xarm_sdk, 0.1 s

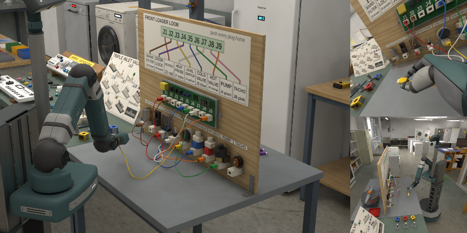R -1 655 103, -61 68 -41, 75 66 0, 6, tips 15 31 125, 16 60 126, 7 45 64. Base. Camera 927 -1402 995, -28 90 -33, 95 30 -1
arm.set_servo_cartesian([-1.2, 654.6, 102.8, -179.4, -65.8, 131.1])
arm.set_gripper_position(50)
arm.move_thumb(14.9, 31.5, 125.0)
arm.move_index(15.5, 59.7, 125.6)
arm.move_middle(6.6, 44.7, 64.3)
base.move(0.0, 0.0, 0.0)

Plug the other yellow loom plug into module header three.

arm.set_servo_cartesian([10.0, 653.3, 143.8, -180.3, -66.7, 131.0])
arm.set_gripper_position(0)
arm.move_thumb(16.0, 41.1, 122.7)
arm.move_index(16.6, 50.9, 122.9)
arm.move_middle(6.6, 44.7, 64.1)
